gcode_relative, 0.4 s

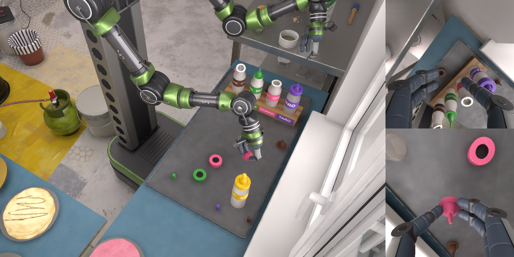R 652 -106 86, 0 0 -100, -93 36 0, 23, tips 0 -20 145, 12 21 146, -12 21 147. L 639 358 260, -1 -1 -100, 65 -76 0, 38, tips 0 28 145, 12 -27 147, -12 -27 147. Base. Camera 885 -777 1137, -36 49 -79, 81 59 -1

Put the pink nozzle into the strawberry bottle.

T1 G91 G1 X-16.7 Y87.9 Z40.9 A-0.2 B-0.1 C0.5 S8.1
T2 G91 G1 X0.4 Y0.2 Z0.4 A0.0 B0.0 C-0.2 S37.7
